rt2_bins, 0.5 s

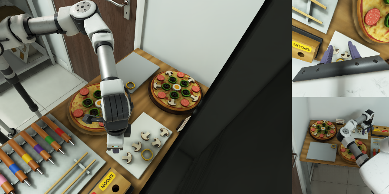R 668 -352 69, -1 1 -100, 8 100 1, 48. Base. Camera 669 -612 674, 17 59 -79, 98 -14 11

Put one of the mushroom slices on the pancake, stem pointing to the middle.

0 152 102 111 128 128 128 145 128 128 128
